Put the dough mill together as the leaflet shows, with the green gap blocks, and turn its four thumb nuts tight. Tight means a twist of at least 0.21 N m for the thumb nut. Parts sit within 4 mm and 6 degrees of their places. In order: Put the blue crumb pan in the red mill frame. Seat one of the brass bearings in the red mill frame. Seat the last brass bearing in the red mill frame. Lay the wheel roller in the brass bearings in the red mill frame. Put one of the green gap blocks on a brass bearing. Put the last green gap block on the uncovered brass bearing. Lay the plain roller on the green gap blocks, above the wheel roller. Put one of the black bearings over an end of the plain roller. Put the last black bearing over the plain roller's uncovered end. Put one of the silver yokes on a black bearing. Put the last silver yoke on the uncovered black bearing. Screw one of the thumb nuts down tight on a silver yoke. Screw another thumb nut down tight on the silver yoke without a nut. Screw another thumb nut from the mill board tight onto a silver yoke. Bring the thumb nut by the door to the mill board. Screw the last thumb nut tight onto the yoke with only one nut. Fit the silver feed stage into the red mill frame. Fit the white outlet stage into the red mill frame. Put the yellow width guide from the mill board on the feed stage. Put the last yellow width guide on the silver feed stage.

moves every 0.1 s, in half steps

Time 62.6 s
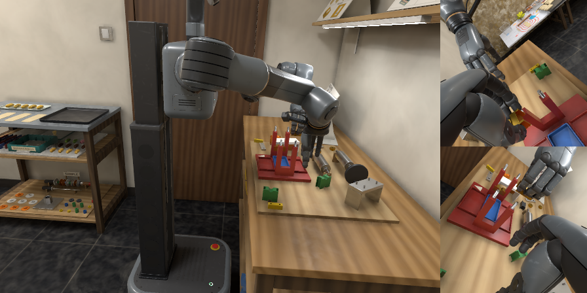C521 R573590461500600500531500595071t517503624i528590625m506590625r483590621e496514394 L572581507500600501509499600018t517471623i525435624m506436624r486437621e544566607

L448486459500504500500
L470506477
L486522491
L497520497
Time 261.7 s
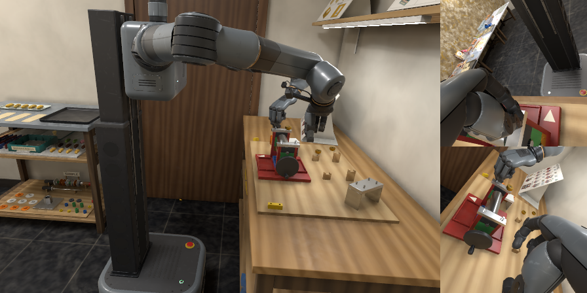C521 R574574462500600500531500595028t518516608i527577609m506544575r487540566e490503404 L564590544500600500582499557000t517456623i524450623m506459619r487460562e520530613

L492498492500502502500r500500497
L492498492498516502500i499511495r500500497
L492498492498530500500t504471485e513494478
L492498492500536500500r500499498
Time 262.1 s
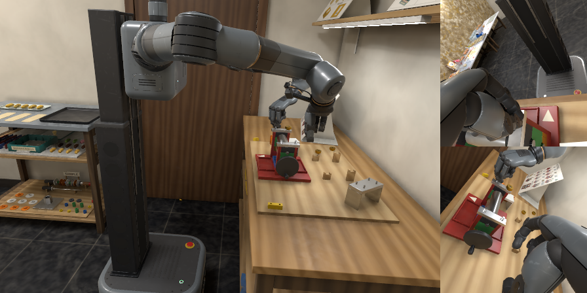C521 R574574462500600500531500595028t518516608i527577609m506544575r487540566e490503404 L564590544500600500589500545000t517456622i524450623m506459619r487460559e521529611

L492498492500534500500
L490498492500522500500r500499499
L489498493r500499499
Lr500499499
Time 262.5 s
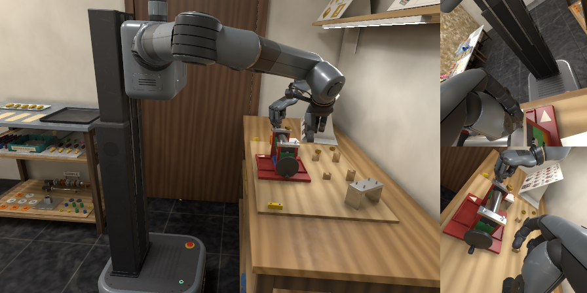C521 R574574461500600500531500595028t518516608i527577609m506544575r487540566e490503404 L564590544500600500594500533000t517456623i524449623m506459619r487458557e523529607

Lr500499499
Lr500499499
Lt503482491i500505497m500496501r500500502
L489496493t501503499i501491501m500485504r500502506
Lt500518501i501488501m500473506r500501507
L491496494500496500500t498521501i502483502m500476506r500501506
